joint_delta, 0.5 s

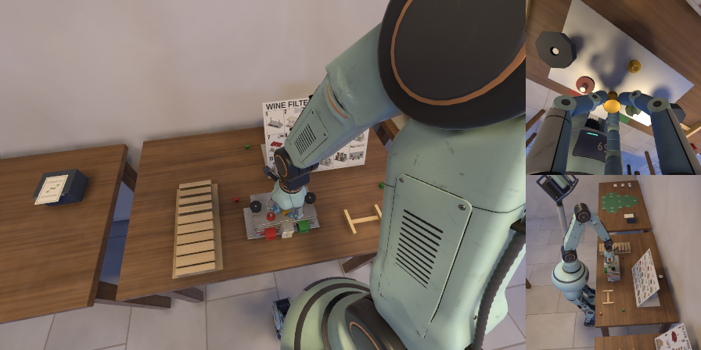R joints -14 16 138 -3 21 105, 309 79 138, 0 0 -100, 3 -100 0, 19, tips 0 -18 145, 12 9 145, -17 10 146. Torso joints 314. Base. Head -10 56. Camera 40 197 754, 55 -10 -83, -17 -98 0

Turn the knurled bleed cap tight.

R496496507498496562485t500512494i488494493m515486490 B500500500
